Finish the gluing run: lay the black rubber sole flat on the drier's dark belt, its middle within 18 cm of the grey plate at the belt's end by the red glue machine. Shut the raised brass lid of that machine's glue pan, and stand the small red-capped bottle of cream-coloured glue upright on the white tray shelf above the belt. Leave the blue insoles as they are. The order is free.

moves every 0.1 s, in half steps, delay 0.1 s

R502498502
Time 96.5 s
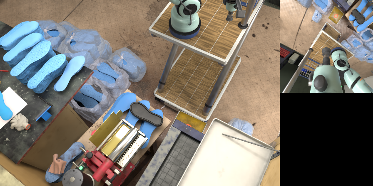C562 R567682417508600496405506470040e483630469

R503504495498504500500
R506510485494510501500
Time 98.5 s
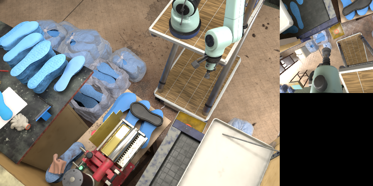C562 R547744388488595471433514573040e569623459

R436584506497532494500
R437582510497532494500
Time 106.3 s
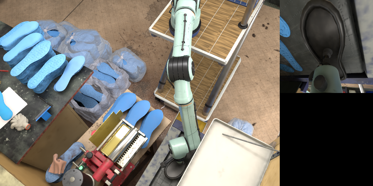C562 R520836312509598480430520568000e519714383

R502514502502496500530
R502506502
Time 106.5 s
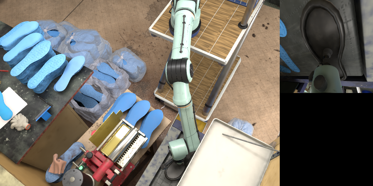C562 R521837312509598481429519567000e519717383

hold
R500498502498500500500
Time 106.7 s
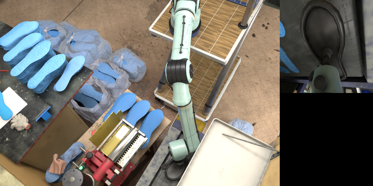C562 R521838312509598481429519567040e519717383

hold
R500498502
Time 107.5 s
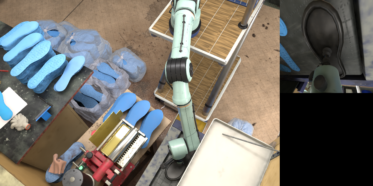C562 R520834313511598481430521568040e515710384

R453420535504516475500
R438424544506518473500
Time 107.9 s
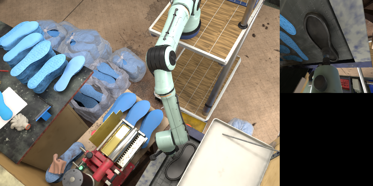C562 R508817321526595482445530577040e492697393

R414448549504514475500
R413452552504516475500
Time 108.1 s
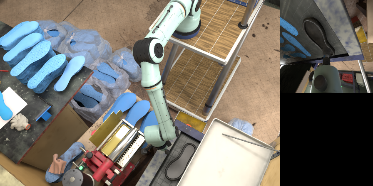C562 R499811326534592481452534581040e480695401

R413456552504516475500e410494572
R413460554504516475500
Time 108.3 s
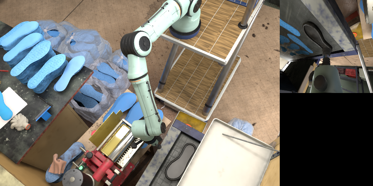C562 R489806332541589480461537584040e469694409

R413462554506516473500
R411466556506518473500
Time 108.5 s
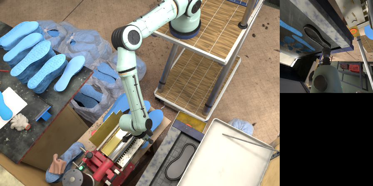C562 R480802338548585479470539587040e460694417

R411470556504518473500
R413472556504518473500
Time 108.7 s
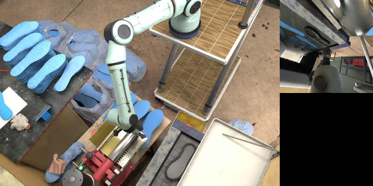C562 R470799344555580477480539590040e453696426

R417476553506518473500
R423482550506518471500
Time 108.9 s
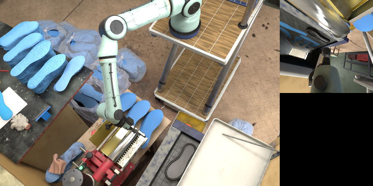C562 R460796350561575474491539592040e447699434

R425486550505520469500
R427488550505520469500
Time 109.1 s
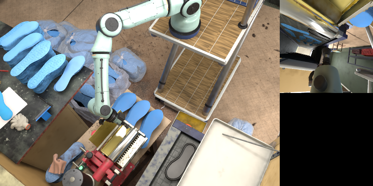C562 R451794355567568471502538593040e443703441

R429492549506520471500
R431494549506520471500
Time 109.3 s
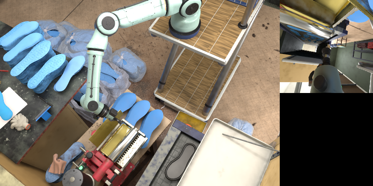C562 R443793360572560467514535593040e440708446

R431498549505520469500
R433502549503520469500
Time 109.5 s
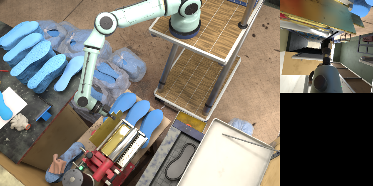C562 R435793366576553462525530592040e438714451

R436508546504520471500
R442516541506520471500
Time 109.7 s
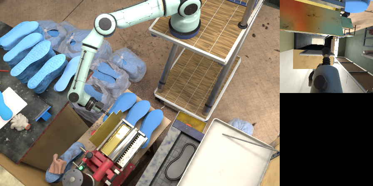C562 R427794371579544457535525590040e436720454

R460526528505520469500
R480538515506520471500
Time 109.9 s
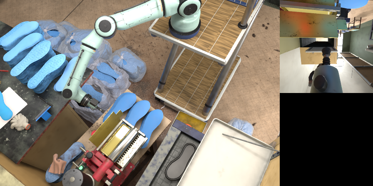C562 R420796375580536452545519587040e437728455

R500548498506520471500
R518552485504518471460
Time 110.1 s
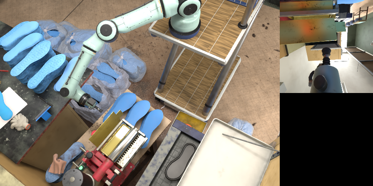C562 R419801376579528446553511584040e438736454

R535548475503516477500
R544536467504512485500
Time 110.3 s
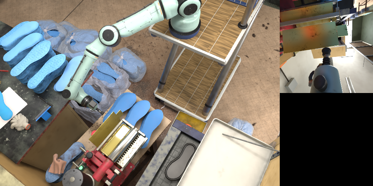C562 R421807374578521441559504580040e440742453

R542518469501506492500
R535504475500502498500
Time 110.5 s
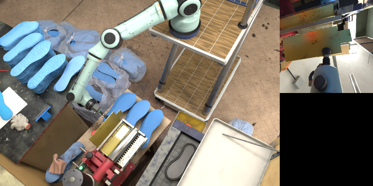C562 R426811370577518439562500578000e440744453

R531498477
R529498479
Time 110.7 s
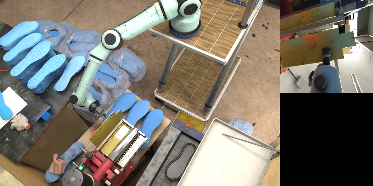C562 R429811368577517438563500578000e440743452

R526498482
R522496485
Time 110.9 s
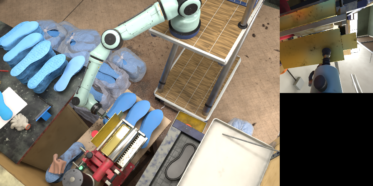C562 R432811365577517438562500578000e440743452

R513496490
hold
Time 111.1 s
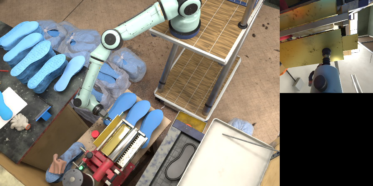C562 R434811364577517439562500578000e440743451

R502496500
hold
R502496500502500502500
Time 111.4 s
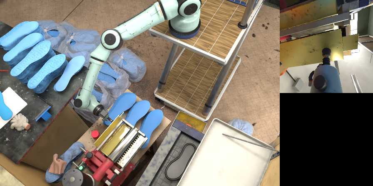C562 R434811364577517439562500578000e440742451

R507498495510500513500
R513500490520500523500
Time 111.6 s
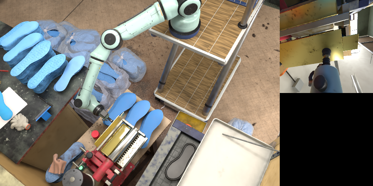C562 R435811363576522439562500578000e440740451

R515502490523500529500
R515502490523500531500
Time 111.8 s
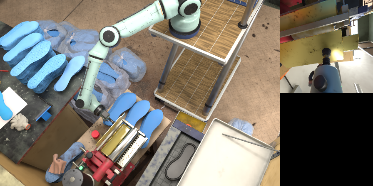C562 R436812362573536442563500578000e439732450

R515504490523500531500
R515506490523500529500
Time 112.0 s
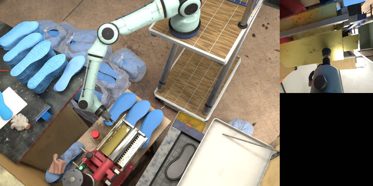C562 R437812361568549445563500578000e439724447

R513508492523500529500
R513508492523500529500
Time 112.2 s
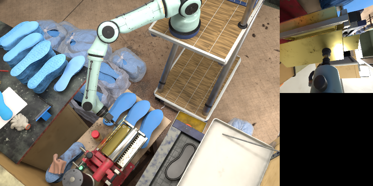C562 R439813360561561450563500578000e441717443

R513510492525500529500
R513512492525498529500
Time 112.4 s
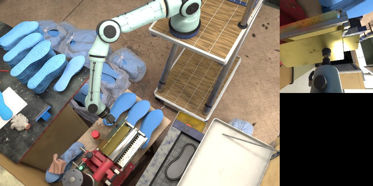C562 R440815359554572456563500578000e444710437

R511512494523498529500
R510514497523500529500
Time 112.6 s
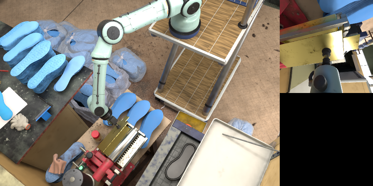C562 R441816358545581463563500578000e448705430

R510516497523500529500
R510516497525498529500
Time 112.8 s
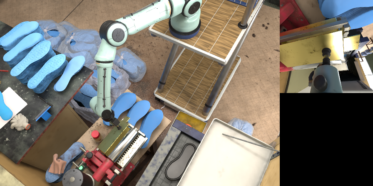C562 R441818358535589471563500578000e454700423

R508516499524500527500
R506516499522500527500
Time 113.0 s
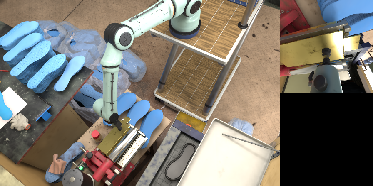C562 R442819357526594479563500578000e461698415

R504514501520500523500
R504512501515500520500
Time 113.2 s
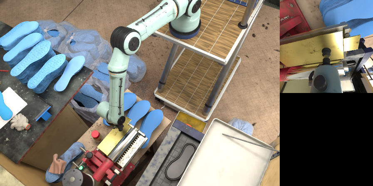C562 R442821357516598487563500578000e469697408

R502510502512500514500
R502508502509500509500
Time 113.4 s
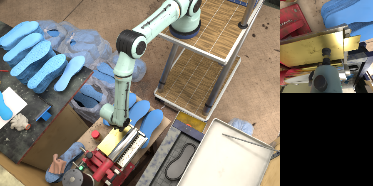C562 R442822357510599492563500578000e474697404

R502506502505500505500
R500504502502498502530
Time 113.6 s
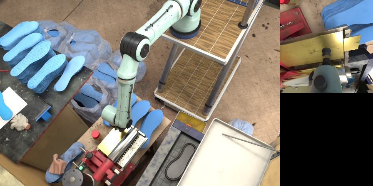C562 R442822357507600494563500578000e476698402

hold
hold
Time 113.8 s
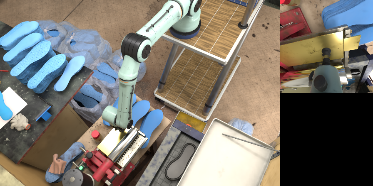C562 R442823357507600494562500578000e476698402

hold
R502498502
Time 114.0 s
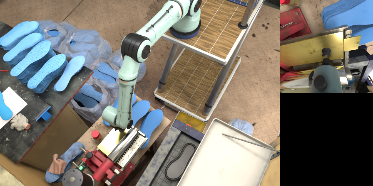C562 R442823357507600494562500578040e476698402

hold
hold
hold
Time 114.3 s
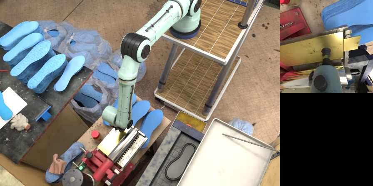C562 R442823357508600494562500578040e476698402

R500488502498502502500
R497476505
R481466507497506505500
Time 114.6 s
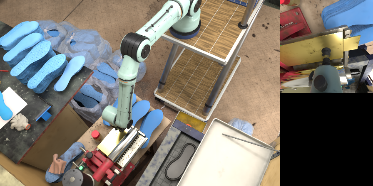C562 R442821357507600494563501578040e476695403

R460466514493510509500
R434478520494512511500
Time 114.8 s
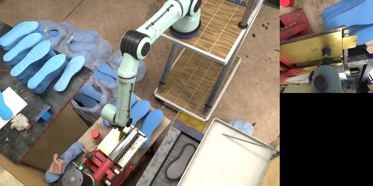C562 R439818358504600492565503576040e476692404

R415494525494512511500
R407508524492512511500
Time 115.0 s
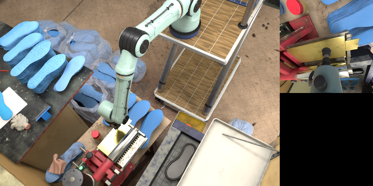C562 R431816361500599489568508573040e472693407

R408520522492512513500
R412534519492514515500
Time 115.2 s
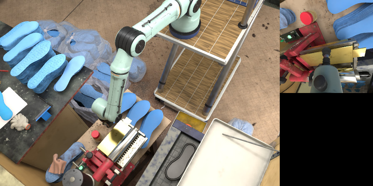C562 R420818363495599486571513569040e468697409

R417544513490514516500
R436554504490514516500
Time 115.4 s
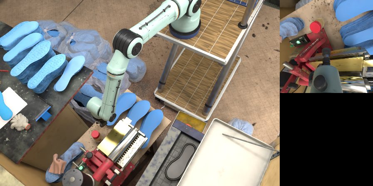C562 R410822365489598484574519565040e465705410

R455556499490514516500
R477544493494510511500
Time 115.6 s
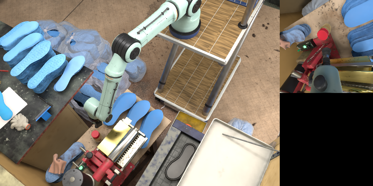C562 R404829365482597481576526560040e465713409

R489528496497506507500
R498512498
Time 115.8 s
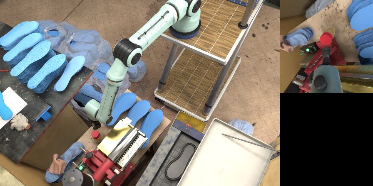C562 R401833364479596480577529557040e466717408

hold
hold
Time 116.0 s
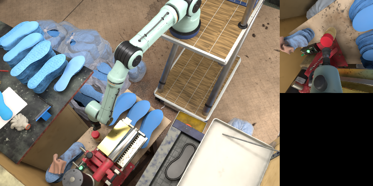C562 R401835364478595480577530556040e466718408

R502498500
R502500500498500500460
R500508498
